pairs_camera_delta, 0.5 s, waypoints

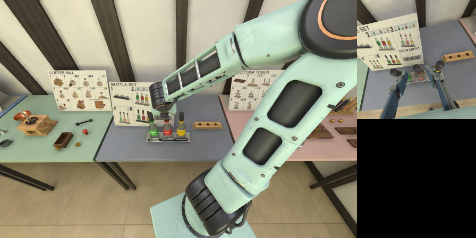R -66 -32 671, -5 13 99, 100 -7 6, 56. Base. Camera 731, 0 -67 -74

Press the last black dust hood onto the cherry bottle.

position x=-1 y=+4 z=+24 rotation rx=-0.1 ry=+0.3 rz=+0.4 grip=-5 | base forward=+0 left=+0 turn_left=+0.0
